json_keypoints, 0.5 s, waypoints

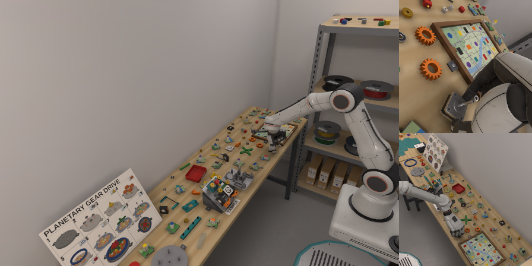R 596 -272 25, -17 -5 -98, 31 -95 0, 19, tips 22 38 176, 22 95 178, 9 62 96, -14 57 86, -30 57 77. Base. Camera 195 1027 1004, 51 -67 -54, -82 -56 -8
{"arm": {"points": [616.4, -266.0, 143.3, 590.1, -253.5, 25.2, 602.3, -290.7, 25.1], "thumb": [21.8, 37.8, 176.2], "index": [21.8, 94.8, 177.5], "middle": [9.1, 61.8, 96.1], "ring": [-13.7, 57.2, 85.8], "little": [-30.0, 56.8, 77.4]}, "base": [0.0, 0.0, 0.000]}

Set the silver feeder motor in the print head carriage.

{"arm": {"points": [616.9, -265.1, 155.7, 592.4, -259.8, 37.7, 600.0, -283.9, 37.7], "thumb": [23.8, 62.2, 169.3], "index": [25.0, 71.7, 170.6], "middle": [9.2, 62.8, 89.6], "ring": [-14.6, 58.7, 80.5], "little": [-30.3, 58.3, 73.3]}}
